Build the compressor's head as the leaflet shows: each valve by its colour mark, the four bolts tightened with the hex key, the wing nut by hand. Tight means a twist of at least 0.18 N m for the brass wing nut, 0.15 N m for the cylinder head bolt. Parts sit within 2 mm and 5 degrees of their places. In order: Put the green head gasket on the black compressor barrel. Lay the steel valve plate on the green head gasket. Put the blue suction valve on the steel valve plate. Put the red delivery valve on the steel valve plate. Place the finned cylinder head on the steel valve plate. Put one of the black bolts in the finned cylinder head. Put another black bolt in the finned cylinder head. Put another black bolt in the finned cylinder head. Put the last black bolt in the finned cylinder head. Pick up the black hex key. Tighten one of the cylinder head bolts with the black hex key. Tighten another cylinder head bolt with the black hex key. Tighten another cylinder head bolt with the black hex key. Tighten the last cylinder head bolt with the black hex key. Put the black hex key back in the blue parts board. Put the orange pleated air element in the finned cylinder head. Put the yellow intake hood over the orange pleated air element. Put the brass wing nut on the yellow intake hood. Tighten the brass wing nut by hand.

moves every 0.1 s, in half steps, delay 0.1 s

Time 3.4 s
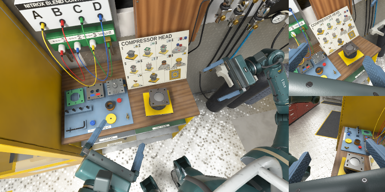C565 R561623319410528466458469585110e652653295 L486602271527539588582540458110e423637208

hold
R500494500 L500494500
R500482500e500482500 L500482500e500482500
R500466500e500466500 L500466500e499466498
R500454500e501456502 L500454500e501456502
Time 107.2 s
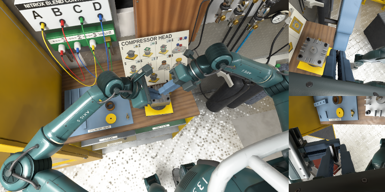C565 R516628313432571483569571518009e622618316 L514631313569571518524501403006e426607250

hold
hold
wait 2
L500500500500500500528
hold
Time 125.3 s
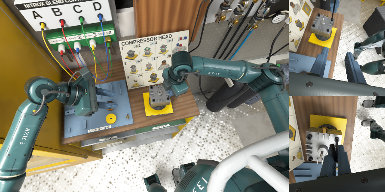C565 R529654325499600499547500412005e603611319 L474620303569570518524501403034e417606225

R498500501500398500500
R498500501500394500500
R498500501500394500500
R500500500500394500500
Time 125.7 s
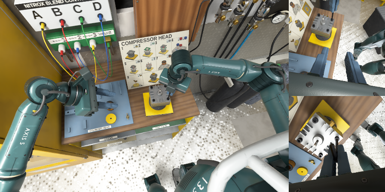C565 R529653325499600499594500465005e603610319 L474620303569570518524501403034e417606225

R500500500500394500500
R497500499500394500500
R497500499500392500500
R499500498500394500500
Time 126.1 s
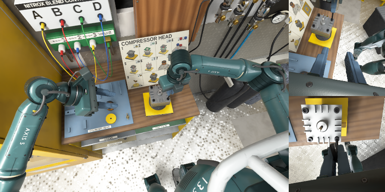C565 R528653325500600498590501544005e602609319 L474620303569570518524501403034e417606225

R499500498500394500500
R499500498500394500500
R500500500500394500500
R500500500500394500500
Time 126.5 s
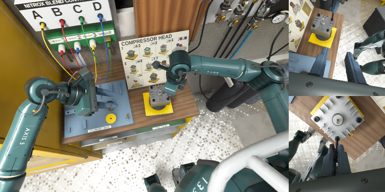C565 R528653324501600499530501595005e602609319 L474620303569570518524501403034e417606225

R499500498500394500500
R501500497500392500500
R502500499500394500500
R502500499500394500500
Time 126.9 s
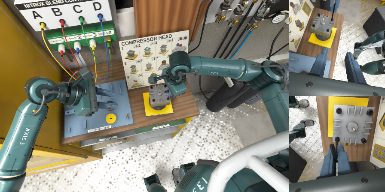C565 R528653324501600500451500587005e602608319 L474620303569570518524501403034e417606225

R502500499499394498500
R500500500499394498500
R500500500500392500500
R502500499500392500500
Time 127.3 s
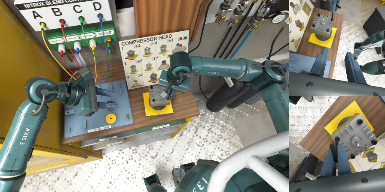C565 R528653324501600501403500524005e602608319 L474620303569570518524501403034e417606225

R503500501500394500500
R501500502500396500500
R501502502500394500500
R500500500499400498500
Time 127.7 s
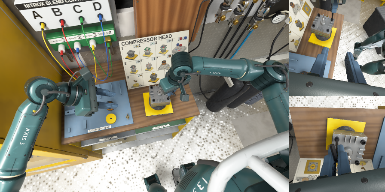C565 R529653324499600501416500446005e604607319 L474620303569570518524501403034e417606225

R500500500499438498500
R500500500500480500500
hold
hold
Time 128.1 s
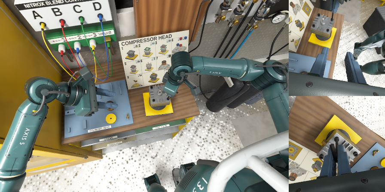C565 R529653324499600500450500413005e604607319 L474620303569570518524501403034e417606225

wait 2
R500502500
R500506500
R500508500
R500506500
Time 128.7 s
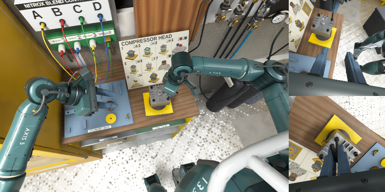C565 R529654324499600501450500413005e604608319 L474620303569570518524501403034e417606225

R500502500500508500500
R500500500500544500500
R500500500500584500500
R499500498500604500500
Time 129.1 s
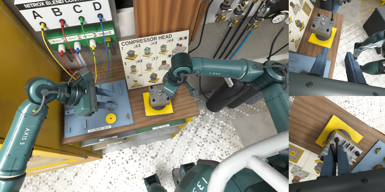C565 R529655324499600501438500421005e604608319 L474620303569570518524501403034e417606225

R499500498500606500500
R499500498500606500500
R500500500500606500500
R500500500500606500500
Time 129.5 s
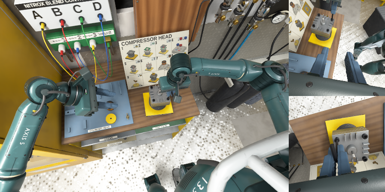C565 R529655324500600501401500490005e603608319 L474620303569570518524501403034e417606225

R500500500500606500500
R500500500500606500500
R498500501500606500500
R500500500500604500500
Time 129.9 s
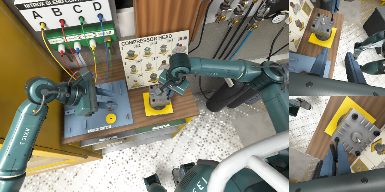C565 R528655324501600501425500566005e602609319 L474620303569570518524501403034e417606225

R500500500500606500500
R500500500500606500500
R500500500500606500500
R500500500500606500500
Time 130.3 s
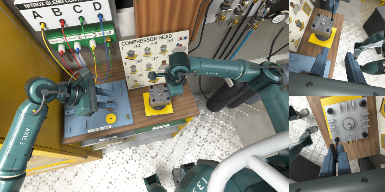C565 R528655324501600499495501600005e602609319 L474620303569570518524501403034e417606225

R500500500500606500500
R500500500500606500500
R501500502500606500500
R501500502500604500500
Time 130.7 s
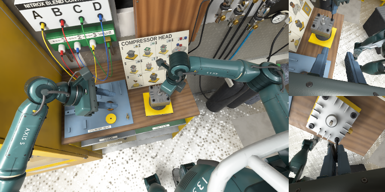C565 R528655325501600499570500572005e602610319 L474620303569570518524501403034e417606225

R500500500500606500500
R502500499503606501500
R500500500500500500500
hold
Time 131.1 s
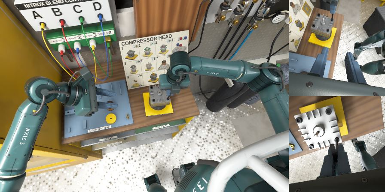C565 R529655325500600499600500500005e603611319 L474620303569570518524501403034e417606225

hold
hold
hold
hold
R500500500500506500500
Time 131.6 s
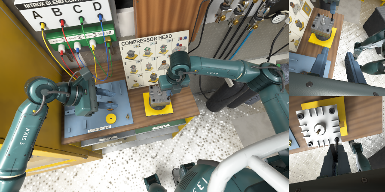C565 R528655325500600498598500520005e602610319 L474620303569570518524501403034e417606225

R500500500500536500500
R500500500500570500500
R500500500500584500500
R500500500500584500500
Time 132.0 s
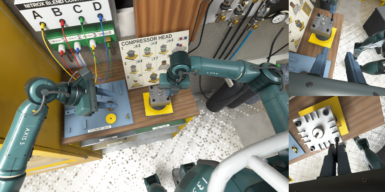C565 R529655325500600498600500492005e602611319 L474620303569570518524501403034e417606225

R500500500501584502500
R502500499501586502500
R500500500500586500500
R500500500500580500500
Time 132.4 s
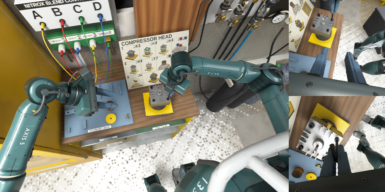C565 R529655325499600499575500433005e603611319 L474620303569570518524501403034e417606225

R500500500500550500500
hold
hold
hold
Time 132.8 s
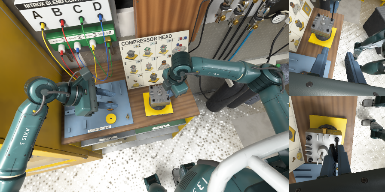C565 R529655325499600499544500410005e603612319 L474620303569570518524501403034e417606225

R500494500
R500488500500492500500
R500488500500456500500
R500496500500416500500
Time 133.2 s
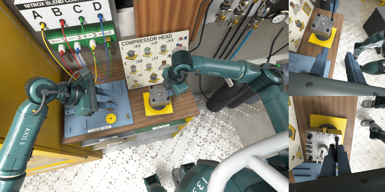C565 R529654325499600499550500414005e603611319 L474620303569570518524501403034e417606225

R498500501500396500500
R498500501500394500500
R498500501500394500500
R500500500500392500500
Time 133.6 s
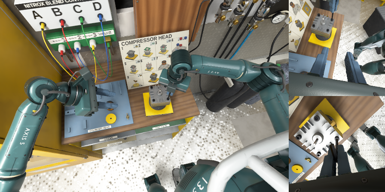C565 R529653325500600498596500473005e603610319 L474620303569570518524501403034e417606225

R500500500500394500500
R500500500500394500500
R497500499500394500500
R497500499500392500500
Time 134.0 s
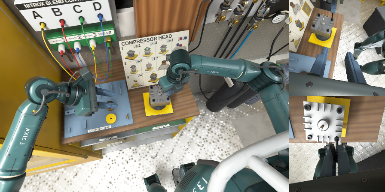C565 R528653325501600498585500552005e602609319 L474620303569570518524501403034e417606225

R499500498500394500500
R499500498500394500500
R500500500500394500500
R500500500500394500500
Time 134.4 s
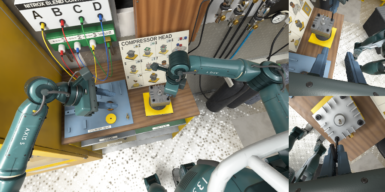C565 R528654324502600500521500598005e601609319 L474620303569570518524501403034e417606225

R502500499500392500500
R501500497500394500500
R499500498499394498500
R500500500499394498500
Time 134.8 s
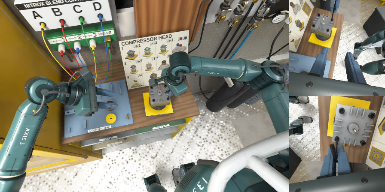C565 R528654324501600501443500582005e602608319 L474620303569570518524501403034e417606225

R500500500500394500500
R502500499500394500500
R502500499499394498500
R502500499499394498500
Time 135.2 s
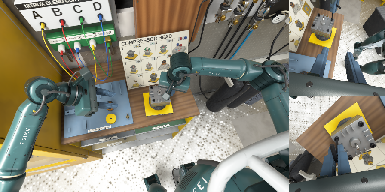C565 R528654324500600502401500515005e603608319 L474620303569570518524501403034e417606225

R501500502500392500500
R501500502500394500500
R503500501500394500500
R502500499500402500500
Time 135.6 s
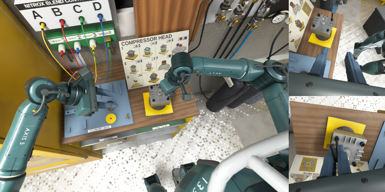C565 R529654324499600502422500438005e604607319 L474620303569570518524501403034e417606225

R500500500499438498500
hold
hold
hold
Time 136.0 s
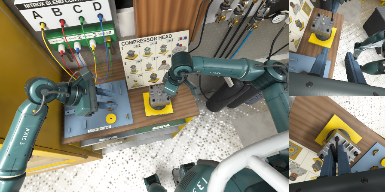C565 R529654324499600501450500414005e604607319 L474620303569570518524501403034e417606225

R500500500
hold
R500502500
R500506500
R500508500
R500508500
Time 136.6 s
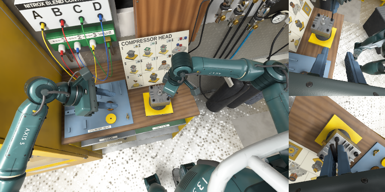C565 R529654324499600501450500414005e604608319 L474620303569570518524501403034e417606225

R500502500501506502500
R500500500501544502500
R499500498500586500500
R497500499500602500500
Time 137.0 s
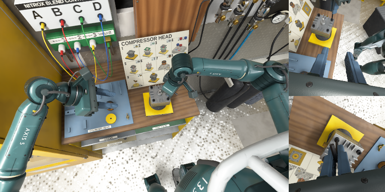C565 R529655324499600501431500428005e604608319 L474620303569570518524501403034e417606225

R500500500500606500500
R500500500501606502500
R500500500501606502500
R498500501500606500500
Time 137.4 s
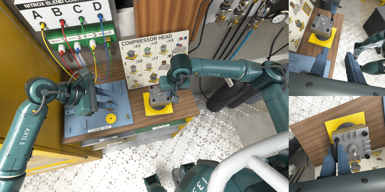C565 R529655324500600502400500500005e603608319 L474620303569570518524501403034e417606225

R498500501500606500500
R500500500500606500500
R500500500501606502500
R500500500500606500500
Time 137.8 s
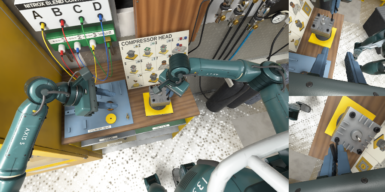C565 R528655324501600501431500573005e602609319 L474620303569570518524501403034e417606225

R500500500500606500500
R500500500500606500500
R500500500500606500500
R500500500500606500500
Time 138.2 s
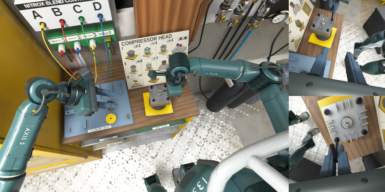C565 R528655324501600500505500600005e602609319 L474620303569570518524501403034e417606225

R500500500500606500500
R501500502500606500500
R501500502500606500500
R502500499500606500500
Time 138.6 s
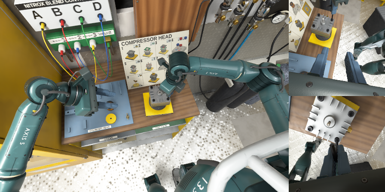C565 R528655325501600499576500565005e602610319 L474620303569570518524501403034e417606225

R502500499500606500500
R502500499500606500500
R502500499500606500500
R502500499500608500500e502512499
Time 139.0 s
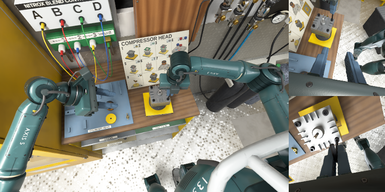C565 R529655325500600498599500489005e603611319 L474620303569570518524501403034e417606225

R502500499500606500500
R502500499500604500500
R502500499500598500500
R500500500500562500500
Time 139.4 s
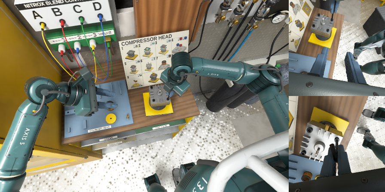C565 R529655325498600499562500421005e603613319 L474620303569570518524501403034e417607225

hold
hold
R500500500500500500500
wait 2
R500494500
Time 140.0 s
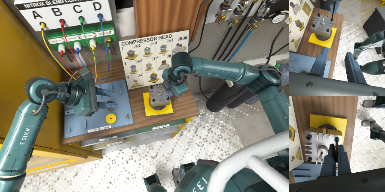C565 R529655325499600499546500411005e603613319 L474620303569570518524501403034e417607225

R500488500500492500500
R500488500500454500500
R500496500500414500500
R498502501500398500500
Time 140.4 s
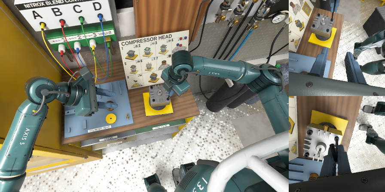C565 R529654325499600499566500425005e603612319 L474620303569570518524501403034e417607225

R498502501500394500500
R498500501500394500500
R500500500500394500500
R500500500499394498500
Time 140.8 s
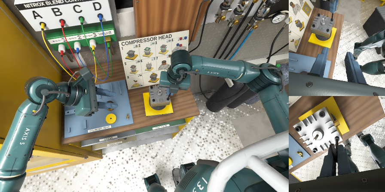C565 R529654325500600498600500496005e602611319 L474620303569570518524501403034e417607225

R498500501499394498500
R497500499500392500500
R499500498500392500500
R499500498500394500500
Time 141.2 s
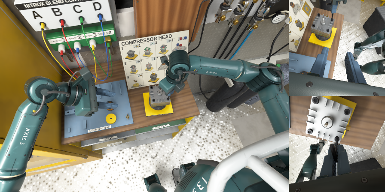C565 R528654325501600499571500571005e601610319 L474620303569570518524501403034e417607225

R499500498500394500500
R500500500500394500500
R500500500500394500500
R502500499500394500500
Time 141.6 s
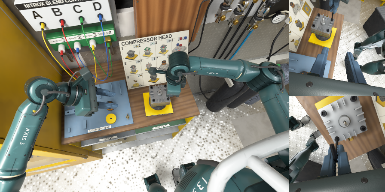C565 R528654324502600500497500600005e601609319 L474620303569570518524501403034e417607225

R502498499500394500500
R499498498499394498500
R499500498499392498500
R500502500500394500500
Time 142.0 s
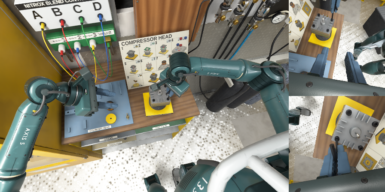C565 R528654324501600501425500566005e602609319 L474620303569570518524501403034e417607225

R502500499500396500500
R502500499499394498500
R503500501499394498500
R501500502500392500500
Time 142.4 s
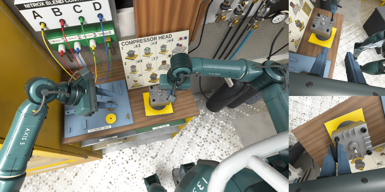C565 R529654324500600502400500491005e603608319 L474620303569570518524501403034e417607225

R500500500500394500500
R502500499499394498500
R503500501499400498500
R501500502500438500500
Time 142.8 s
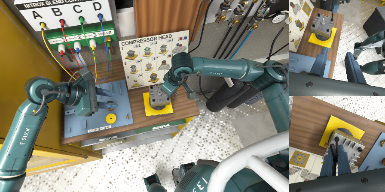C565 R529654324499600501438500422005e604608319 L474620303569570518524501403034e417607225

R500500500500480500500
hold
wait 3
R499502498
R497506499
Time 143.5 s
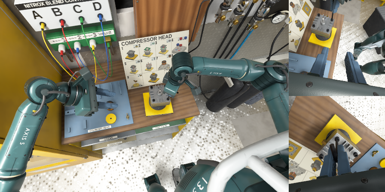C565 R529654324499600501452500412005e604608319 L474620303569570518524501403034e417607225

R498508501
R500506500
R500502500500506500500
R499500498500538500500
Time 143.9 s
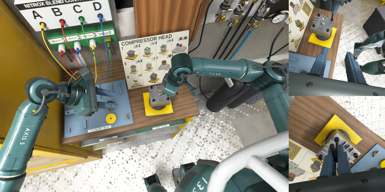C565 R529655324499600501452500412005e604608319 L474620303569570518524501403034e417607225

R499500498500574500500
R499500498501590502500
R499500498499592503500
R500500500498594501500
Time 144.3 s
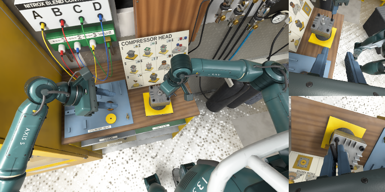C565 R529655324499600502418501443005e604609319 L474620303569570518524501403034e417607225

R499500498498594501500
R499500498500592500500
R499500498500588500500
R500500500500566500500
